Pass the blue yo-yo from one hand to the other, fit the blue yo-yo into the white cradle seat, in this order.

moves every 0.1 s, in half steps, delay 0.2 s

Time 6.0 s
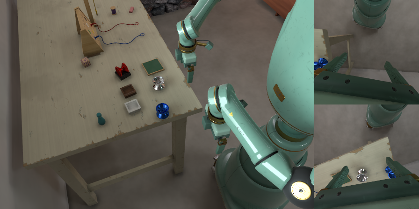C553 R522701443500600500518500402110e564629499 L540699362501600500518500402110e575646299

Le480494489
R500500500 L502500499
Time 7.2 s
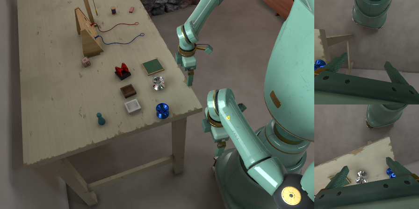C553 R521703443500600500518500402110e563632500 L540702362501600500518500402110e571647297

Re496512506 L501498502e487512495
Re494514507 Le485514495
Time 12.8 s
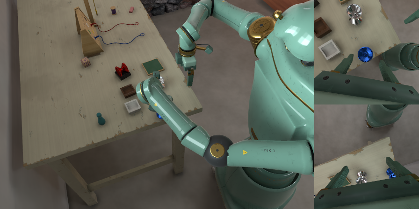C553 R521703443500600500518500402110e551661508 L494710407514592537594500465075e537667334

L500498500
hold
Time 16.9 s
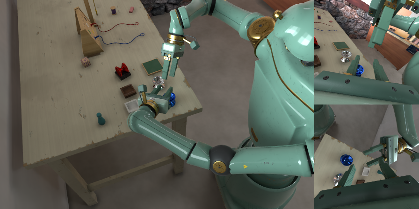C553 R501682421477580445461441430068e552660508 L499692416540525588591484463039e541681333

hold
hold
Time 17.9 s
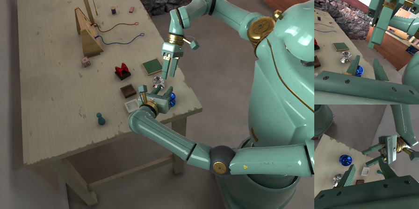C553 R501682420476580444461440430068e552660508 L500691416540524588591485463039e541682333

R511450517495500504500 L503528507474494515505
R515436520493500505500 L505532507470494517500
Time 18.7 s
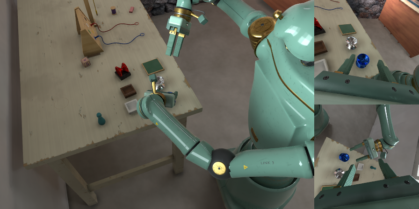C553 R506658428471574439463433436068e561652513 L501703419525562574596492474065e540681330

R510456513496500502500 L502522504475494513505
R508470508496500502500 L502516504482496510500
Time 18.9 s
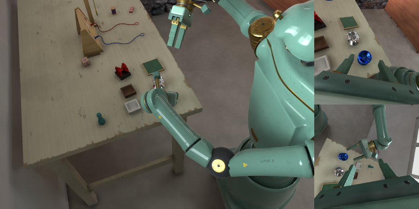C553 R508651431470572437465430437068e562650513 L501707420519572566597496477070e540679331

R504482505 L503508501490498506500
R503492503 L502502499
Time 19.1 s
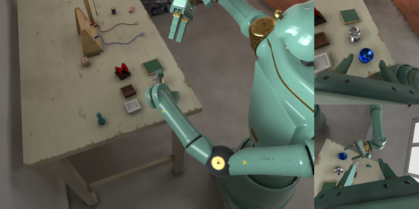C553 R509646432469571436465429438068e562649513 L501710420513579560598498480075e539677332

L502500499498500501500
R500498500
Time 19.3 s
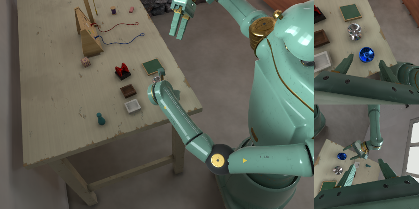C553 R509644433469570435466428439068e562649513 L501711420511582556598500481075e539677332

hold
L501500502
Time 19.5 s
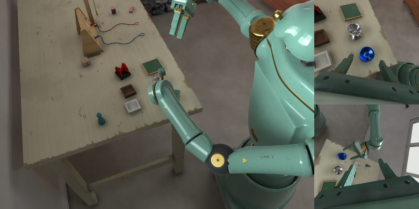C553 R509643433469570435466429439068e562649513 L502711420510582556598500481075e539677332

L503510507
L505522517
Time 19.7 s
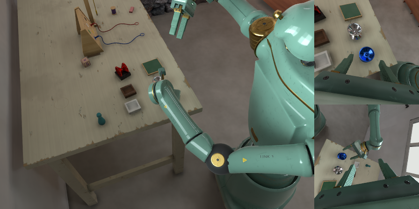C553 R509643433469570435466429439068e562649513 L502711420511582556598500481075e539677333

L507536527
L508546534
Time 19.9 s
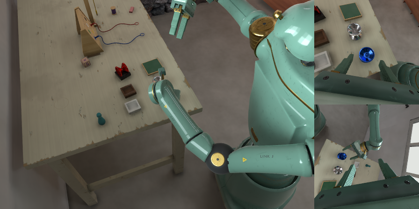C553 R509643433469570435466429439068e562649513 L502712421511582556598500481075e539677333

L507546532
L507538527
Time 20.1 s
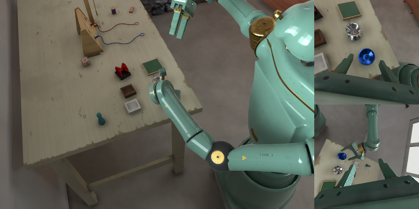C553 R509643433469570436466429439068e562649513 L502716424511582556598500481075e540678336

L503526518
L502516510
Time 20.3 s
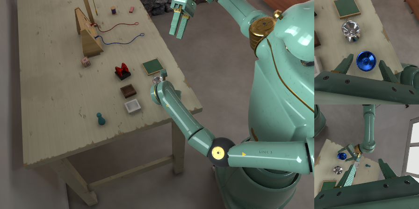C553 R509643433469570436466429439068e562649513 L503722428511582556598500481075e542680340

hold
hold
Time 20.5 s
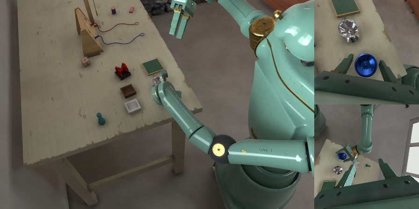C553 R509643433469570435466429439068e562649513 L504725430511582556598500481075e543681343

L500500500
L500500500500500500464
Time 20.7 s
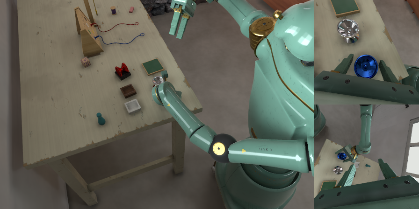C553 R509643433469570435466428439068e562649513 L504726431511582556598500481075e543681343

hold
hold
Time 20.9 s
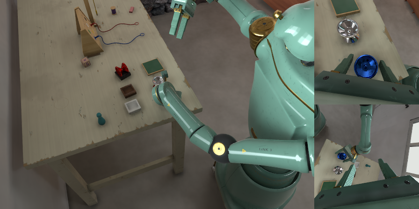C553 R509643433469570435466428439068e562649513 L504726431511582556598500481075e543681343

hold
L502494499
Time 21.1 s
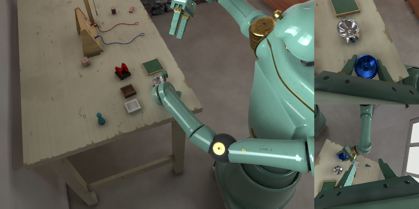C553 R509643433469570435466428439068e562649513 L504726431511582556598500481055e543681343

L502474499
L500450500
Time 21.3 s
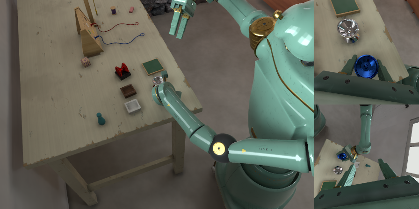C553 R509643433469570435466428439068e562649513 L504726431511582556598500481055e543681343

L502422499506502498500
L504402498512502493500
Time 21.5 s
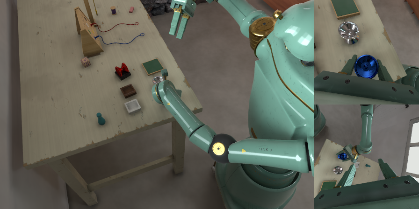C553 R509643433469570435466428439068e562649513 L504722430511582556598500481055e543681343

L504396500521504489500e481460471
L506396500531506485500e482466468
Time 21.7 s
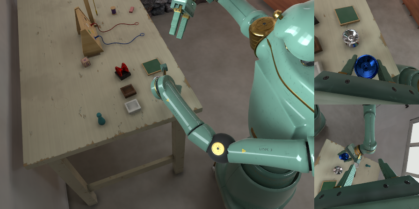C553 R509643433469570435466428439068e562649513 L504713430512581558598500480055e541678342

L507396497534508483500e485472469
L507394497534508483500e490478476
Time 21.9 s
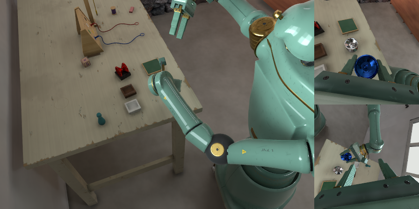C553 R509643433469570435466428439068e562649513 L504701430516575565598497479055e539673339

L506394498534506483500e496486484
L506396498535506485500
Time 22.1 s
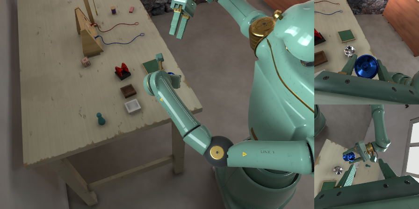C553 R509643433469570435466428439068e562649513 L505687430524562575596493474055e537669334

L507396497535508485500
L507396495534506483500
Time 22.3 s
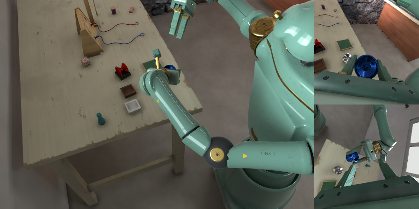C553 R509643433469570435466428439068e562649513 L505678430528553580596491472055e537668334

L505406496532506484500
L505418496527506487500
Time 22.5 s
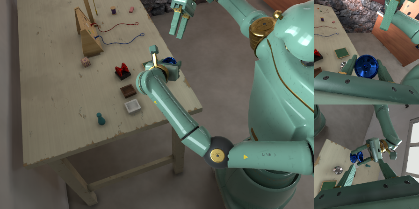C553 R509643433469570435466428439068e562649513 L506667429533540585594489469055e536667333

L504442498520504491500
L504464498513502495500
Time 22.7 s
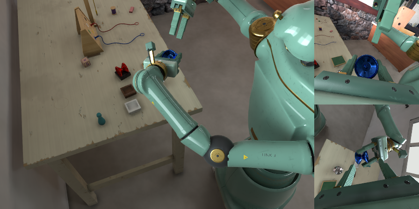C553 R509643433469570435466428439068e562649513 L506657429537529588593488465055e536666333

L502484499
hold
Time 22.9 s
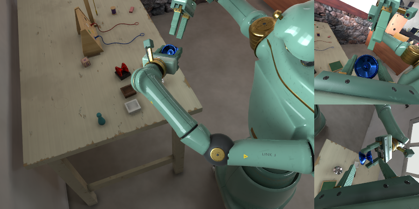C553 R509643433469570435466428439068e562649513 L507652428539522590592488463055e536665334

hold
hold
